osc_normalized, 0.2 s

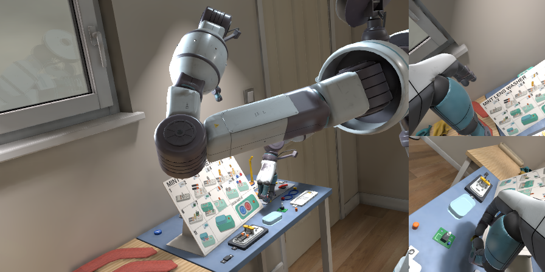R 552 -53 42, 5 5 -100, -14 99 4, 0, tips 24 43 133, 27 69 135, 9 55 81. L 536 272 560, 0 0 -100, -100 0 0, 119, tips 22 14 152, 30 -130 154, 6 -130 154. Base. Camera -348 1169 740, 69 -69 -24, -72 -68 -14

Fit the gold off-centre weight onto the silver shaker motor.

[-0.065, 0.315, 0.044, -0.004, 0.003, -0.055, 1.00, 0.000, 0.000, 0.000, 0.000, 0.000, 0.000, 0.000, 0.000, 0.000, 0.000, 0.000, 0.000, 0.000, 0.000, 0.000, -1.00, 0.000, 0.000, 0.000, 0.000, 0.000, 0.000, 0.000, 0.000, 0.000, 0.000, 0.000, 0.000]
